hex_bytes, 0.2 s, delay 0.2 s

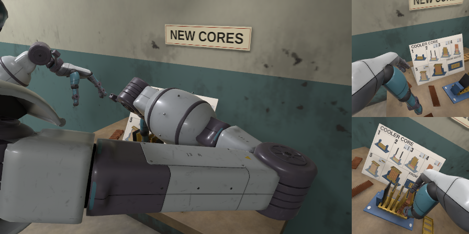R -84 454 883, -9 99 10, 59 -3 80, 31, tips 21 23 153, 21 94 155, 9 54 92. L -369 358 1109, 35 91 -24, -58 0 -82, 119, tips 21 14 152, 29 -130 154, 6 -126 155. Base. Camera 612, 0 38 93, 100 1 0

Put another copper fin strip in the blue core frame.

800800800800800800BD48008008008008008008008008008008008008008008004858008008007F080680080C83B71E800800800
